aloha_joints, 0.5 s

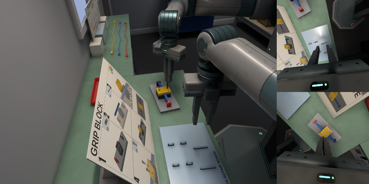R joints 93 4 -84 90 93 -97 -153, 555 99 103, 0 0 -100, 86 -50 0, 3. L joints 116 71 -102 131 -75 94 -22, 427 362 142, 0 0 -100, -99 -15 0, 30. Torso joints 604. Base. Camera 498 778 597, 22 -74 -64, -97 -21 -9
[2.029, 1.236, -1.775, 2.286, -1.316, 1.643, -0.378, 0.24, 1.620, 0.065, -1.460, 1.573, 1.616, -1.684, -2.673, 0.03, 0.604, 0.000, 0.000, 0.000]

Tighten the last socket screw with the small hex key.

[2.029, 1.236, -1.776, 2.286, -1.317, 1.643, -0.378, 0.24, 1.626, 0.056, -1.471, 1.571, 1.625, -1.674, -1.928, 0.00, 0.604, 0.000, 0.000, 0.000]
